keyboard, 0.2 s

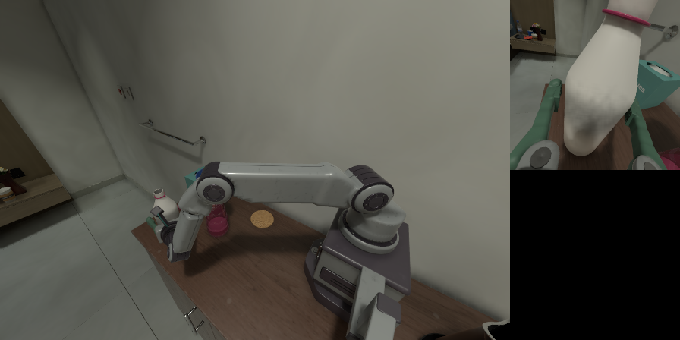R -314 459 438, -55 24 80, 83 1 56, 100. Camera 569, 0 52 85, 100 0 0

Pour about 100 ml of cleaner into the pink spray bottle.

-
